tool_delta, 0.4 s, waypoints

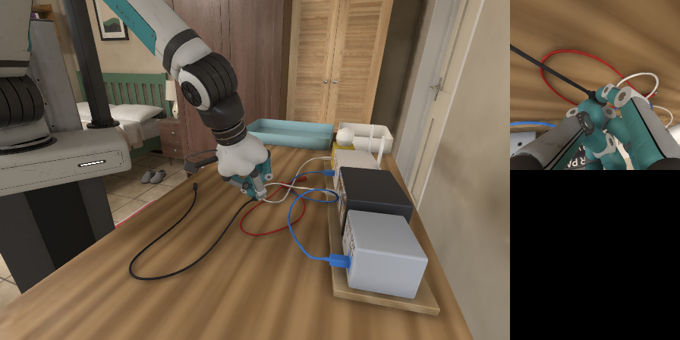R 6 259 470, 31 92 25, 68 -40 62, 24, tips 0 32 88, 13 -2 148, -3 -12 124, 9 -14 107, -7 -1 145. Base. Camera 1162, 0 40 92, 100 -1 0

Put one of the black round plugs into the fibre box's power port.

R434502499502488531507t500496512i490501495m490494484r504497486l511501493 B500500500
